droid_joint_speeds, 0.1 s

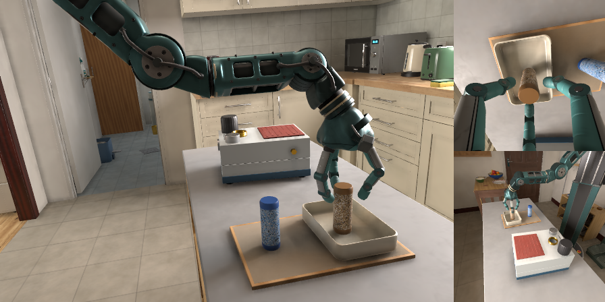R joints 37 35 54 -25 -58 -138, 492 -360 902, 0 0 -100, -32 95 0, 55, tips 0 -36 152, 31 18 153, -31 18 152. Torso joints 794. Base. Camera -52 -644 1178, 63 72 -29, 73 -68 -8

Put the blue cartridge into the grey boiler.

[0.00, -0.04, 0.32, 0.07, -0.25, -0.14, 0.63, 0.000, 0.000, 0.000, 0.000, 0.000, 0.000, 0.000, 0.000, 0.000, 0.000, 0.000, 0.000, 0.00]
